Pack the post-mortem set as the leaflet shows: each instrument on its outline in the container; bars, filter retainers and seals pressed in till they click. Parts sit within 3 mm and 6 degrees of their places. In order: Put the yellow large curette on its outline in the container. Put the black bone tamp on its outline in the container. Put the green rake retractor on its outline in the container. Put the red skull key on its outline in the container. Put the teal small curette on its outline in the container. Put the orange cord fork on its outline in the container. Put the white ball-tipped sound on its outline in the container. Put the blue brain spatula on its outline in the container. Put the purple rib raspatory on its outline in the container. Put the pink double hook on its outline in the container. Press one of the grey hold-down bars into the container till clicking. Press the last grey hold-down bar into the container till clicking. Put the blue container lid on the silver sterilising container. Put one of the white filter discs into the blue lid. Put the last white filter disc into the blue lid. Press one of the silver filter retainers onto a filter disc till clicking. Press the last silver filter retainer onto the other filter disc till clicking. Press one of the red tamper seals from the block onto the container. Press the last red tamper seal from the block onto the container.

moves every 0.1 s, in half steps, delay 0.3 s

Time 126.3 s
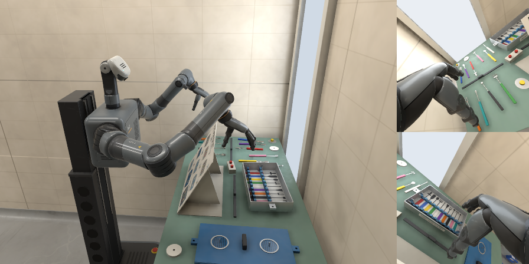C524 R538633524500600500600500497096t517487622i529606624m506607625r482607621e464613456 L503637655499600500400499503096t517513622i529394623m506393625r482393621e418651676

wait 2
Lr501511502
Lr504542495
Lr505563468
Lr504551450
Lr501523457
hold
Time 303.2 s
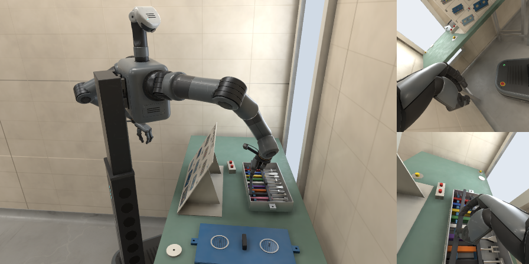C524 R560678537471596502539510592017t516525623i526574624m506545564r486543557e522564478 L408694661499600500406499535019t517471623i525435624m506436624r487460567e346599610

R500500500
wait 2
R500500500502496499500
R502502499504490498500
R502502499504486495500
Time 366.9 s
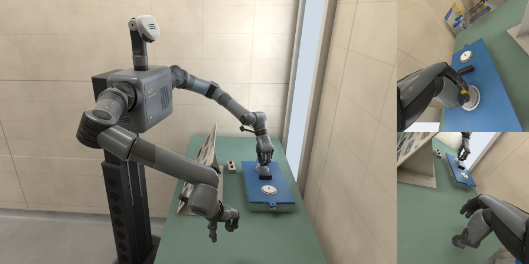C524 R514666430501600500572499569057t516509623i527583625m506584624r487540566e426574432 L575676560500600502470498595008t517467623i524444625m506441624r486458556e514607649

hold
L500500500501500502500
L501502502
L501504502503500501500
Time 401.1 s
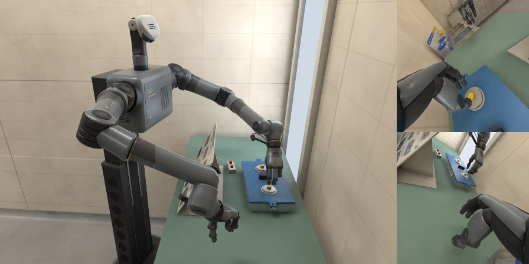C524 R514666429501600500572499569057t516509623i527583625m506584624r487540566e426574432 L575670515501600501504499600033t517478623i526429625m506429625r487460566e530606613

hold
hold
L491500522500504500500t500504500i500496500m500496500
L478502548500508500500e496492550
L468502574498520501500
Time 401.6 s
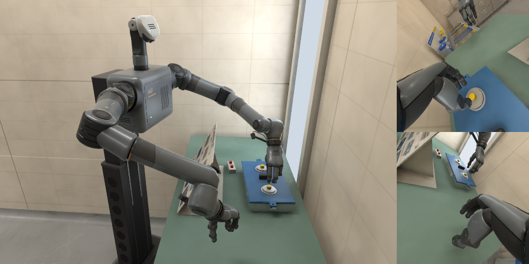C524 R514666429501600500572499569057t516509623i527583625m506584624r487540566e426574432 L574669516501600501505499600033t517478623i526428625m506429625r487460567e530606613

L460502592496534501500t500501500
L456504601496542501500
L455508604497548503500
L454510602497552503500
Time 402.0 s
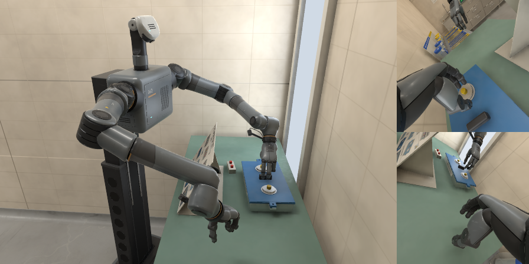C524 R514666429501600500572499569057t516509623i527583625m506584624r487540566e426574432 L568669530501600499519500598040t517482623i526425625m506425625r487460567e528604626

L454510600497556503500
L454512602499556503500
L455516604499556503500
L454522607499554504500e481484538
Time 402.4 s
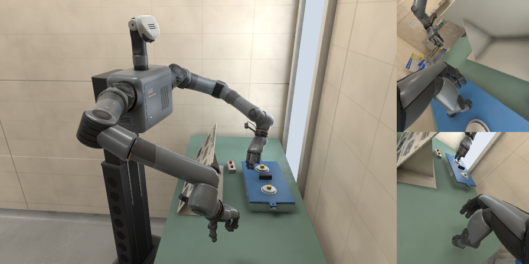C524 R514666429501600500572499569057t516509623i527583625m506584624r487540566e426574432 L558671552499600497554503584040t517482623i526425625m506425625r487460567e523602640

L453524605498552505500e481482536
L457528597499544504500
L462532587499534504500
L470534567501522502500
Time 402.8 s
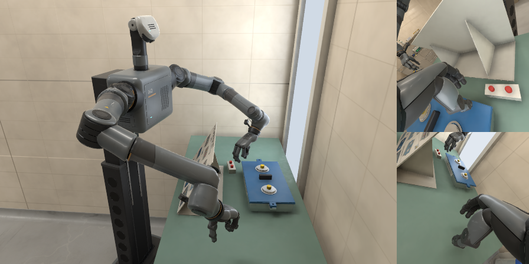C524 R514666430501600500572499569057t516509623i527583625m506584624r487540566e426574432 L548675574496600496582506556040t517482623i526425625m506425625r487460567e518599649

L480532547500510500500
L488526527
L496518512
L499510503
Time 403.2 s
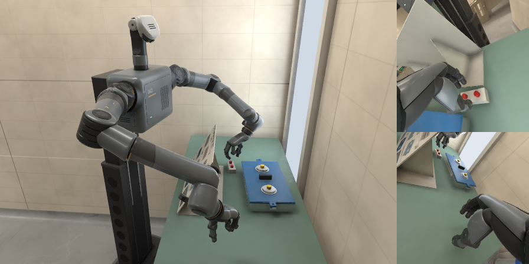C524 R514666430501600500572499569057t516509623i527583625m506584624r487540566e426574432 L541682589494600496591507541040t517482623i526425625m506425625r487460567e514598654

L498506501
hold
L500500500
hold
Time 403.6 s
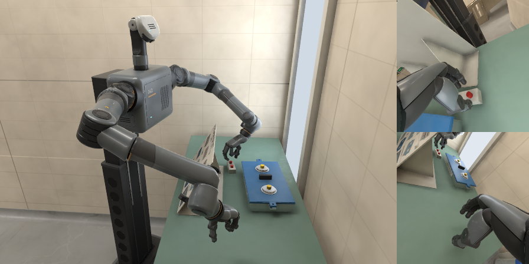C524 R514666429501600500572499569057t516509623i527583625m506584624r487540566e426574432 L541685590494600496591507541040t517482623i526425625m506425625r487460567e513599655

hold
L499512498t500497500i500503500m500503500
L497524499t500495500i499506500m500505500
L497526499m500505500
L500520500t500496500i499506500m500505500
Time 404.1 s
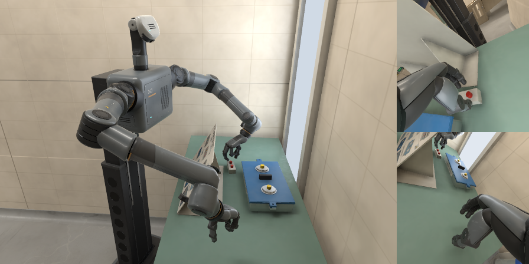C524 R514666429501600500572499569057t516509623i527583625m506584624r487540566e426574432 L541687590494600496591507541038t517480623i526426625m506426625r487460567e513600654

L500510500t500497500i499506500m500505500
L500504500t500497500i499506500m500505500
L500502500t500497500i499506500m500505500
L500502500t500496500i499506500m500505500
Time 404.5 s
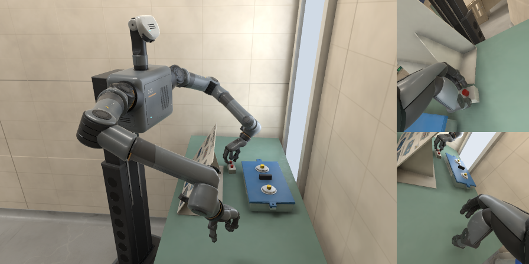C524 R514666430501600500572499569057t516509623i527583625m506584624r487540566e426574432 L541690590494600496591507541026t517476623i525434625m506433625r487460567e513602653

Lt500496500i499506500m500506500
Lt500496500i500505500m500506500
Lt500496500
Lt500496500m500503499
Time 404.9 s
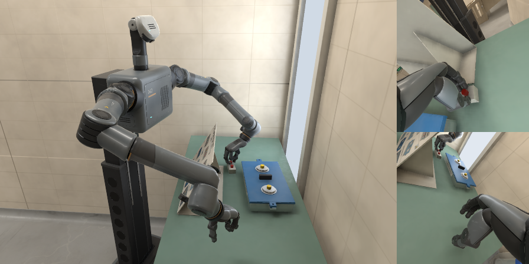C524 R514666429501600500572499569057t516509623i527583625m506584624r487540566e426574432 L541691590494600496591507541016t517472623i525440625m506438625r487460567e513602653

L500496500t500493498i500506498m500504498
L500488500t502477491i499514494m500511494r500500498
L500476500t504466484i498519491m500516491r500500497
L500466500t505466484i498519491m500516491
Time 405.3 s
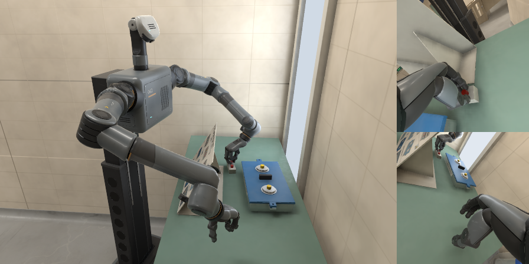C524 R514666430501600500572499569057t516509623i527583625m506584624r487540566e426574432 L541690590494600496591507541010t517470624i524443625m506443624r487460567e513602653

L498462501501500502500t506465483i498521490m500518490r500500497
L498462501t506467483i498520490r500500497
L500470500t505469486i498519492m500516491r500500497
L500482500t505473488i499517493m500515492r500500497
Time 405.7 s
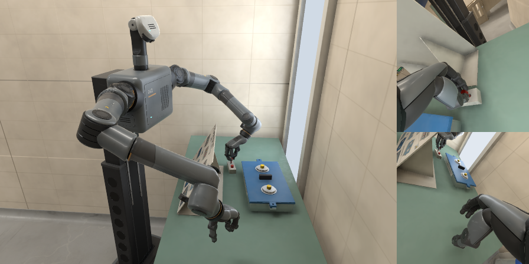C524 R514666430501600500572499569057t516509623i527583625m506584624r487540566e426574432 L541684590493600496591507541005t516466622i524445624m506444624r487460563e513599655

L500492500t504476490i499516493m500514493r500500497
L500496500t504479492i499514494m500511494
Lt503481493i499512495m500510495r500499498
Lt503483494
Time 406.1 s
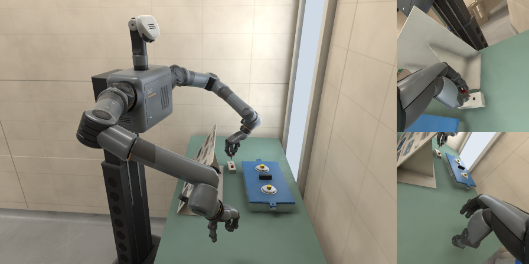C524 R514666430501600500572499569057t516509623i527583625m506584624r487540566e426574432 L540679590493600496591508541005t516466622i524444625m506444624r487460559e513596656

Lt503484494i499511495m500509495r500499499
Lt503484495r500499499
L503496501t503482493i499512495m500509495r500499499e503490501
L515484499500492500500t503478491i499513494m500511494r500499499
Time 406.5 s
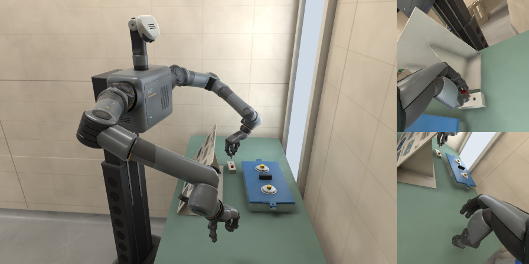C524 R514666430501600500572499569057t516509623i527583625m506584624r487540566e426574432 L540679590493600496591508541006t517467623i524445625m506444624r487459557e513596656

L528472497500482500500t504475490i499514494m500512494
L544470493500464500500t504474489i499515493m500513493r500499500
L559476493500448500500t504473489i499516493
L563484493501438502500
